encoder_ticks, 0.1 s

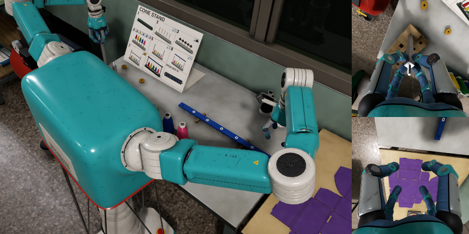R joints 81 86 -67 106 -75 94 -109, 419 -391 322, -1 0 -100, 85 -53 0, 57, tips 0 -36 123, 36 0 123, 0 35 123, -36 0 123. L joints 58 107 -67 106 -76 76 6, 352 543 240, 0 0 -100, 99 -12 0, 15, tips 0 13 123, 15 0 123, 0 -15 123, -13 0 124. Torso joints 502. Base. Camera -267 -693 1116, 45 52 -72, 75 -66 -1
2972,3029,1284,3259,1190,3121,811,57,0,-36,123,36,0,123,0,35,123,-36,0,123,2709,3264,1283,3253,1182,2914,2117,15,0,13,123,15,0,123,0,-15,123,-13,0,124,502,0,0,2048

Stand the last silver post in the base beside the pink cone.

2972,3029,1284,3259,1190,3121,812,57,0,-36,123,37,0,123,0,36,123,-36,0,123,2708,3264,1283,3253,1181,2913,2118,0,0,8,123,10,0,123,0,-10,123,-8,0,123,502,0,0,2048
